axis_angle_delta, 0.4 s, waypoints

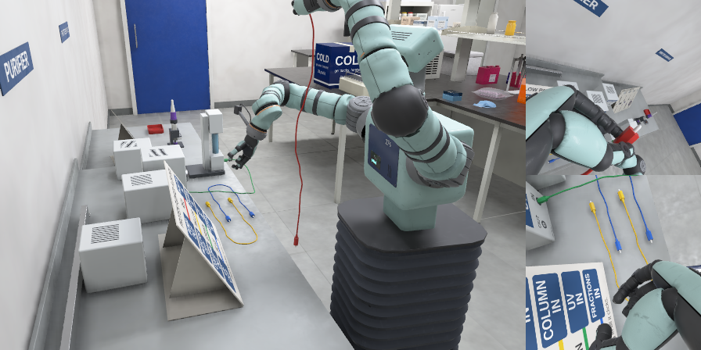R 505 -158 1112, 77 35 -53, -31 -53 -79, 16, tips 14 19 91, 14 59 91, 5 36 62. L 327 -17 1570, -29 -95 -8, -88 24 40, 2, tips 14 -29 104, 13 -50 105, 6 -38 53. Base. Camera 629 1026 1582, -17 -90 -39, -98 18 1

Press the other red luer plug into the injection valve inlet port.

right position: 0.0 0.0 0.0; gripper: 1.6; thumb: 0.0 0.0 0.0; index: 0.0 0.0 0.0; middle: 0.0 0.0 0.0
left position: 4.6 -1.2 0.3; rotation: -0.29 -0.09 0.95 8.7; gripper: 0.0; thumb: 0.1 -0.8 -0.2; index: 0.1 0.8 -0.3
